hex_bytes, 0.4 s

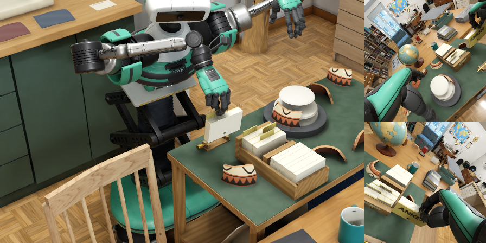R 90 1015 1515, 0 100 0, 54 0 -84, 0, tips 15 41 124, 25 54 125, 7 54 125, -10 43 56, -22 42 50. L 318 912 1848, 0 100 0, -46 0 89, 96, tips 15 12 123, 21 -106 124, 4 -106 125, -13 -107 122, -28 -104 102. Base. Camera 1235, -1 57 82, 100 2 0

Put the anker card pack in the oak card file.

B9AA508077B380A7CEFFF800800800800800800800800800800800800800800800800800800800800800000800800800800800800800800800800800800800800800800800800
